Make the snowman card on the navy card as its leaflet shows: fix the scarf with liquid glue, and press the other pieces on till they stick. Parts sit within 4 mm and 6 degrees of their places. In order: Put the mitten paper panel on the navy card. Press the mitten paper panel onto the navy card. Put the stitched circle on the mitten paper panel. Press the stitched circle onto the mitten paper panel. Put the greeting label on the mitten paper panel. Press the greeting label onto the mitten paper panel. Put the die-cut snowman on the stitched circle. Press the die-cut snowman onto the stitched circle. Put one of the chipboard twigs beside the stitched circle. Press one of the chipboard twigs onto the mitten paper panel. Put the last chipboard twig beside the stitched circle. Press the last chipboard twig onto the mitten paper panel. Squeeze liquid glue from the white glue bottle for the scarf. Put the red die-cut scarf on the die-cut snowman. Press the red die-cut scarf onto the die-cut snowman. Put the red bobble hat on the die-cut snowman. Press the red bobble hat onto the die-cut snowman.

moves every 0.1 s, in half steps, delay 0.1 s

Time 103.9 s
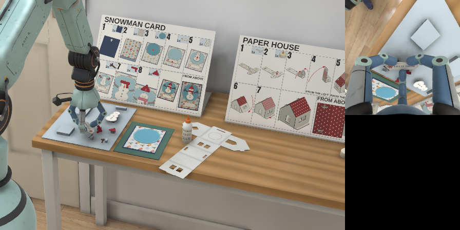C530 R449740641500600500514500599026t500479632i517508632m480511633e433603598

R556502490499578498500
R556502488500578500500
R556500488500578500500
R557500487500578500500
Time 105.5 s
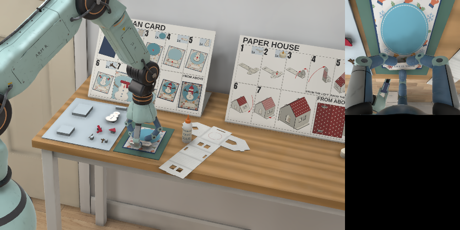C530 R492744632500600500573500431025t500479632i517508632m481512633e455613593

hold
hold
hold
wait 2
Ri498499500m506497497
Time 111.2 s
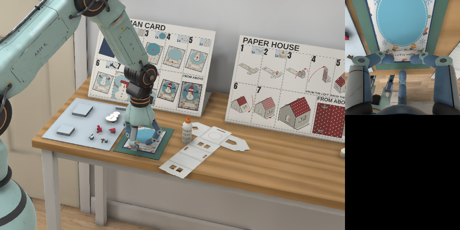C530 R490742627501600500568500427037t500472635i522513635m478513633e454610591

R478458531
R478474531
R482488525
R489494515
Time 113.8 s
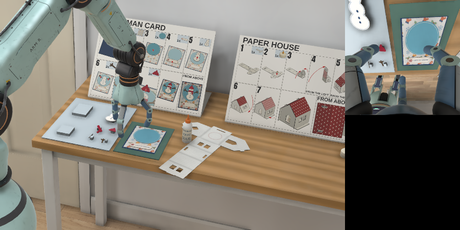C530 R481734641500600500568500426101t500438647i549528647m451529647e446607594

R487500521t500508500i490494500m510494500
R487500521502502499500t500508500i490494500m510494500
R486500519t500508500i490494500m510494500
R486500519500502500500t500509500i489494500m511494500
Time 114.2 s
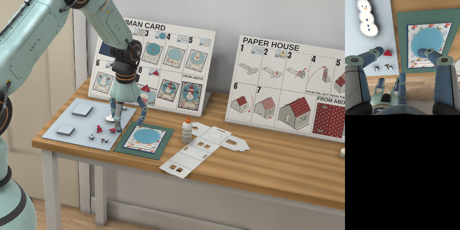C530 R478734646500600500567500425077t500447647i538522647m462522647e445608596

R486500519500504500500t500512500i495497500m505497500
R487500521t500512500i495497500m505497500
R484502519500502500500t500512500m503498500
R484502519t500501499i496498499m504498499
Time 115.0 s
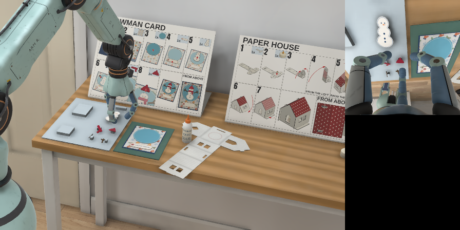C530 R472734655500600500564499423043t500465646i524513646m477513646e441610600

R486500519501502502500t500500501i501500500m499501500
R487502521501502502500t500501501i504502501m497502501
R487502521500502500500
R484502519500502500500
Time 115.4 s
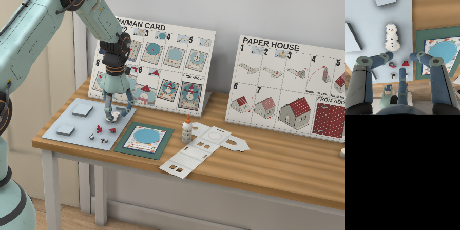C530 R469734659500600500563500422042t500468646i524513646m476514646e440612602

R486502519500502500500
R488506518500502500500
R488510518500502500500
R490510513
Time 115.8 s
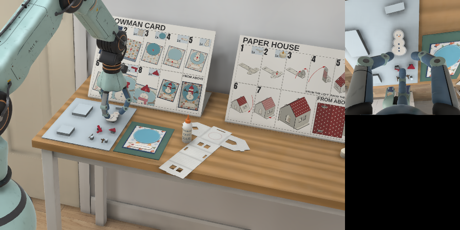C530 R466735663500600499562500421044t500470646i526515646m474515646e438614604

R495512504
R500508500
hold
R501500502
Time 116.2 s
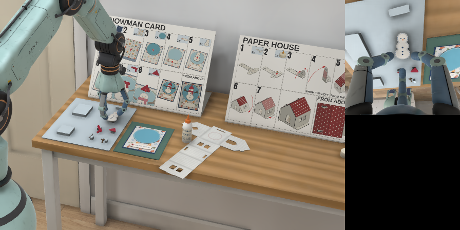C530 R464737665500600499561500421044t500470646i526515646m474515646e438616606

hold
hold
R500502500
R502510506
R506518510
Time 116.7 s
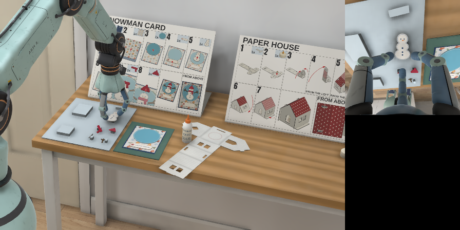C530 R464738665500600500561500421044t500470646i526515646m474515646e438617606

R506524510
R502524506
R501518502
R500512500
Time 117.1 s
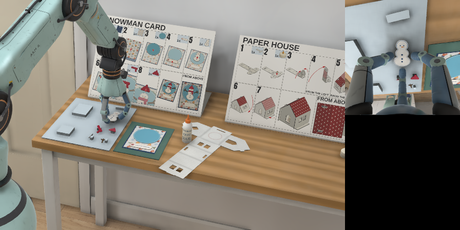C530 R465743667500600499561500421044t500470646i526515646m474515646e439621608

R500506500
hold
hold
Rt500505500i496498500m504498500
hold
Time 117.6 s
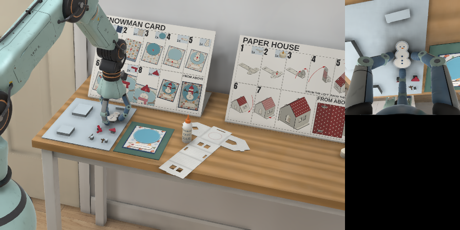C530 R465744667500600500561500421044t500470646i526515646m474515646e439622608

Rt500505500i496498500m504498500
Rt500505500i496498500m504498500
Rt500501500i498499500m501499500
Rt500503499i496498499m504498499
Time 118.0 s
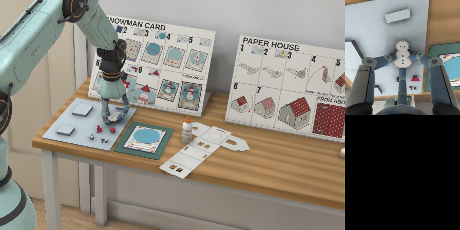C530 R465744667500600500561500421033t500476647i522513647m479513647e439622608

Rt500502499
Rt500504499i495497498m505497498
Rt500503499
hold
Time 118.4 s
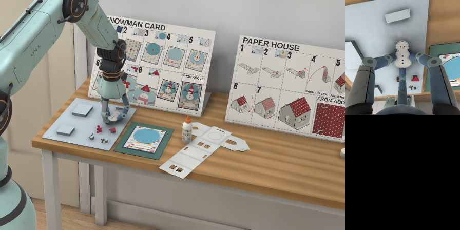C530 R465744667500600500561500421032t500477646i521512646m479512646e439622608

hold
R500500500500496500500
R500498500500490500500
R500496500500488500500
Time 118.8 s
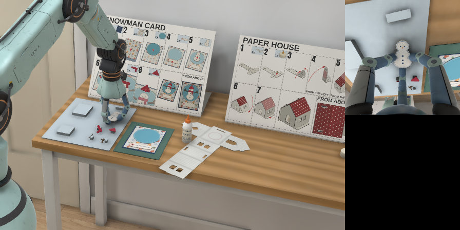C530 R465744667500600500563500422032t500477646i521512646m479512646e439622608

R500494500500490500500
R500490500
R503482497
R514474488
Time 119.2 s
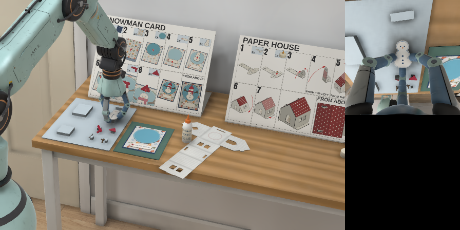C530 R465742667500600500567500426032t500477646i521512646m479512646e439621608

R529470475
R548480459500498500500
R563496444
R572504438500498500500
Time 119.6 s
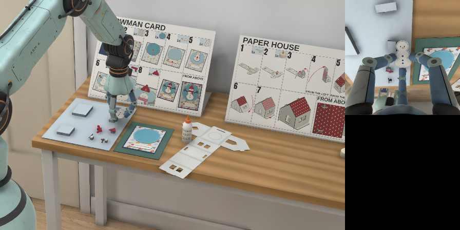C530 R473737660500600500568500427032t500477646i521512646m479512646e442616604

R573506435
R570504439
R564506445500498500500
R548512459
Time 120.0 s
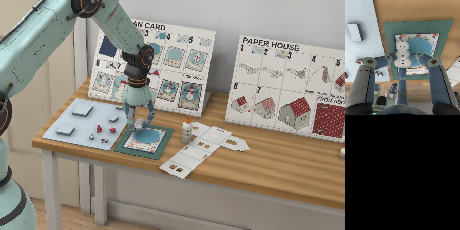C530 R489738646500600500569500427032t500477646i521512646m479512646e450614597

R532516472
R514514488
R505510496499500498500
hold
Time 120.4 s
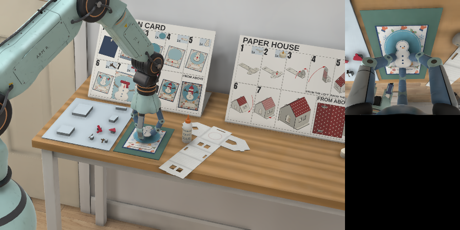C530 R495741641500600500569500428032t500477646i521512646m479512646e454616595

hold
hold
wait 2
R500506500
R499512498
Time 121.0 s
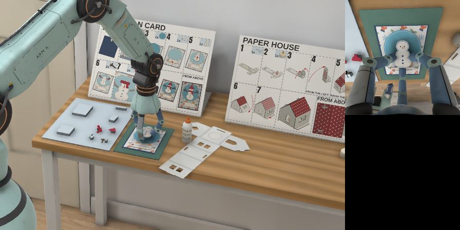C530 R495741641500600500569500428032t500477646i521512646m479512646e454616595

R499512498
R500508500t500502499i497498499m503499499
Rt500501500i499499500m501500500
Rt500499500i501501500m499501500
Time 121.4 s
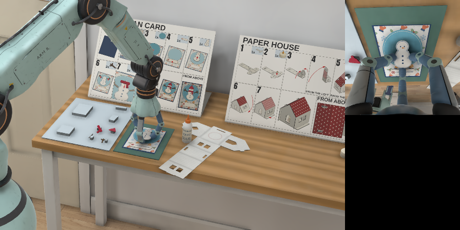C530 R494743640500600500569500428032t500477646i521512646m479512646e455617596

Rt500497500i503502500m497501500
Rt500497500
Ri502501500
hold
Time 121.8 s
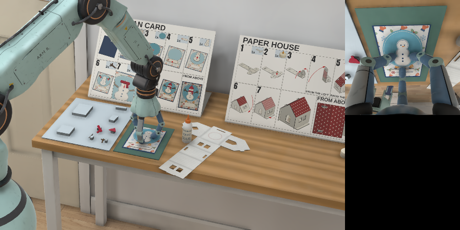C530 R494743640500600500569500428037t500474646i523513646m477513646e455617596

Rt500499500
hold
R500498500t500499500
hold
R500496500
R500494500
R500494500t500499500m500501500
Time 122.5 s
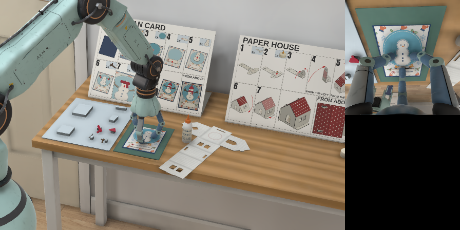C530 R494743640500600500569500428039t500473646i524514646m476513646e455617596

R500496500
hold
R500498500
hold
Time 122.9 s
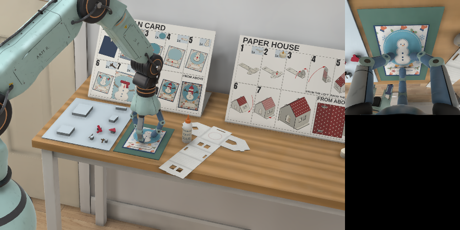C530 R494742640500600500569500428039t500472646i524514646m476514647e455616595

hold
hold
R506500504t500504500i496498500m504497500
R514500507
R517500510t500504500i496498500m504497500
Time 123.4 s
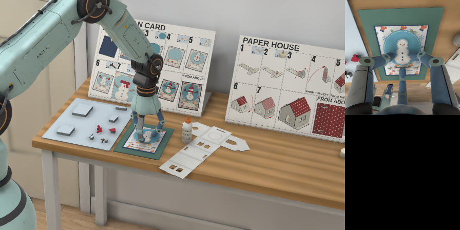C530 R495742641500600500569500428038t500473646i523513646m477514647e455616595

R517500510t500504500i496498500m504498500
R510504504t500501500i499499500m501499500
R503508501t500503499i496497498m504498498
R500510500t500502500i498499500m501499500
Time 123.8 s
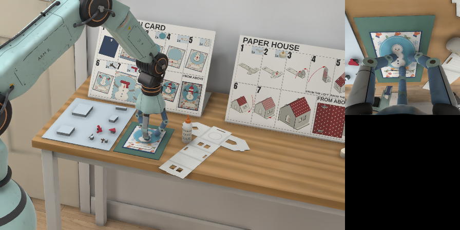C530 R498742642500600500569500428028t500478646i519511646m481511647e456619596

R500508500t500503499i497498499m504498499
R500506500i498499499
R499508498i497499499m503498499
hold
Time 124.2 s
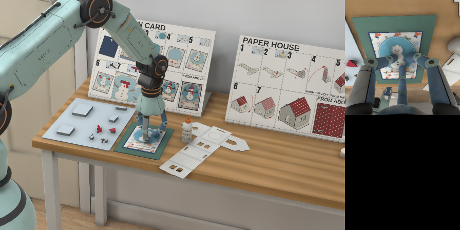C530 R498743642500600500569500428022t500480645i516509645m484509645e456620596

R500508500
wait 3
R499496498i501500500
R499482498t500497502i503501502m497502502
R496470500t500500501i499499500m501499500
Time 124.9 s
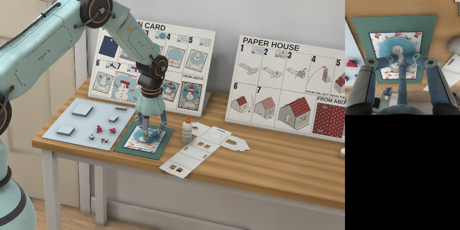C530 R498743642500600500569500428018t500481645i514509645m486508645e456619596

R490466498t500501500
R483470496t500501501i502501501m498501501
R477476497
R472482496
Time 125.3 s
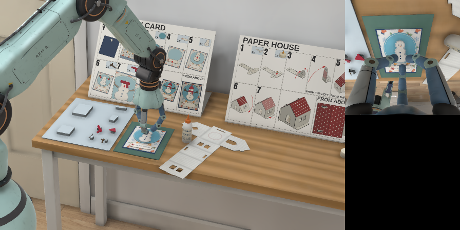C530 R496737642500600500569500428019t500481646i514508645m486508645e454614594

R470486495
R481492497
hold
hold
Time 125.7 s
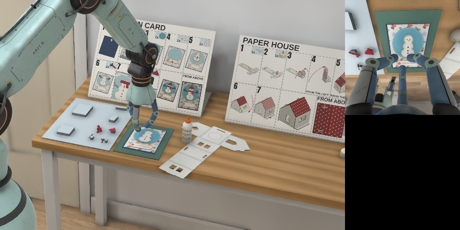C530 R490733641501600500569500428023t500480647i517510647m483510647e451610593

Rt500499500
Rt500491503i508505503m492505503
Rt500475505i525514506m479513506
Rt500452503i534520505m461523504
Rt500450497i541524498m463521500
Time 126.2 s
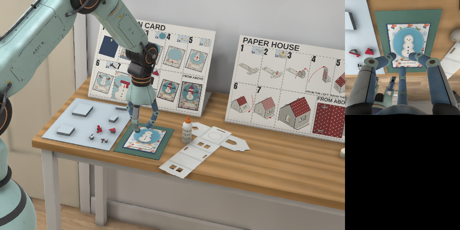C530 R491734641500600500569500428042t500470650i525515650m475514650e451610593

Rt500466495i527516496m467519495
Rt500483495i519511495
Ri511506496m488507496
Rt500499500
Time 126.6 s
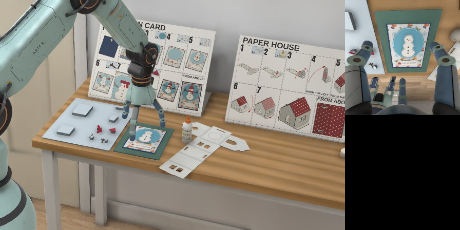C530 R491734641500600500569500428136t500421648i564537649m434538649e451610593

Rt500499500
Rt500505500i497498499m503498499
R493500499t500512500i490494500m510494500
R484502498i490494500
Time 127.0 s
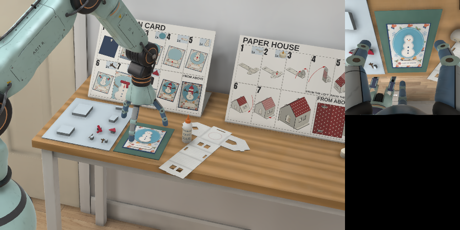C530 R491734641500600500569500428142t500420647i569540647m430540647e451610593

R479502496500488500500t500509499i490494499m509495499
R480502498500474500500t500505499i491495499m509495499
R481502497500458500500t500504500i490494500m509495500
R481502495500442500500t500505500i489494500m510494500
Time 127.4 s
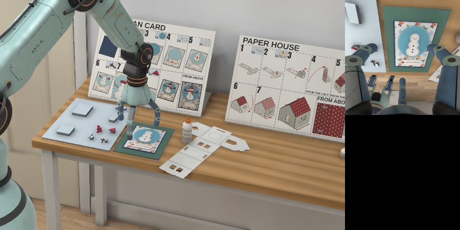C530 R486734641500600500576500435115t500434647i556532646m443533647e449608593

R479500496500436500500t500507500i489494500m510494500
R480500498500436500500t500508500i489494500m510494500
R481502497500438500500t500508500i489494497m510494500
R481502497500438500500t500508500i490494493m510494496
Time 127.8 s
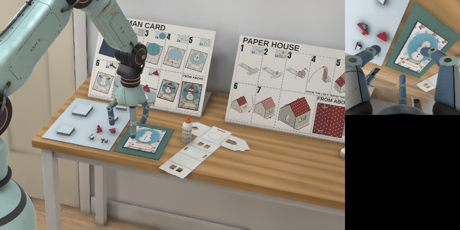C530 R482734640501600500597499476091t500441647i543525646m455526647e447606593

R480502498500436500500t500509500i489494489m510494492
R479502496498436501500t500509500i489494489m512493487
R481500497498438501500t500511495i496498494m510494489
R481500497500438500500t500512491i497498497m503498494
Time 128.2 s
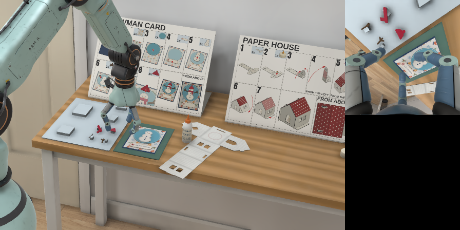C530 R478735639500600500597500525063t500452647i529517636m468518639e445605593

R479502496500436500500t500511489i498499499m503499498
R479502496500436500500t500511491i501500500m501500500
R481502495500436500500t500506499i498498498m505497498
R481502497500436500500t500497503i499499500m501499500
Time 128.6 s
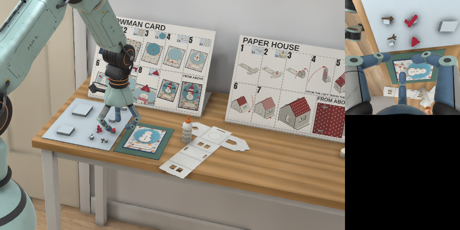C530 R473735638500600500574500567047t500467636i526515633m474515633e443604593

R480502498500436500500t500499499i499499500
R480500498500436500500t500502495
R481500497500436500500t500502497i499500500m500500499
R481502495498436501500t500501499i497498499m503499499
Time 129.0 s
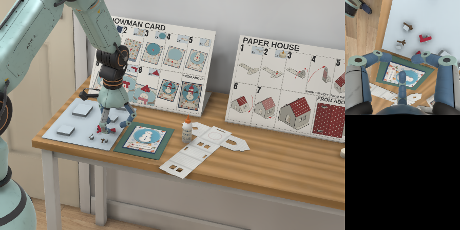C530 R469735638500600501533499594044t500468635i525514633m475514633e441602593

R479502496498436501500t500499500i499500500m501500500
R480504498500436500500t500502499i497499499m502499500
R481506497500438500500i501501500m498501501
R481506497500438500500t500501499i499499499m501499499
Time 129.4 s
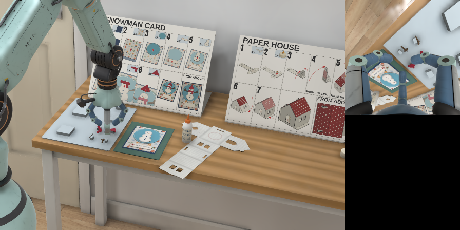C530 R464736637500600500485500599041t500469633i524514632m477514632e439601594

R484508498500446500500t500501499i502501500m498501500
R486512497500460500500t500501500
R490514498500474500500m498501501
R497512499500488500500
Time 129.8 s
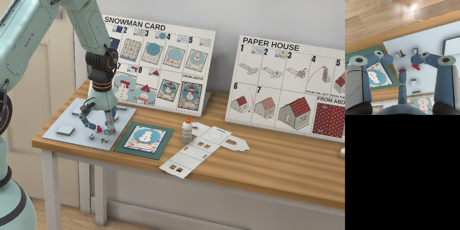C530 R461738636500600500447500585041t500470632i524514632m476514632e438602594

R500506500500496500500
hold
hold
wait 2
R500508494500492500500
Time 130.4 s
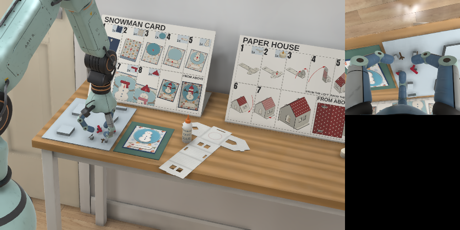C530 R460739636500600500442500581042t500471633i525515632m475514633e439603595

R497514488500484500500
R498518490500480500500
R498522494500480500500
R499524498500486500500
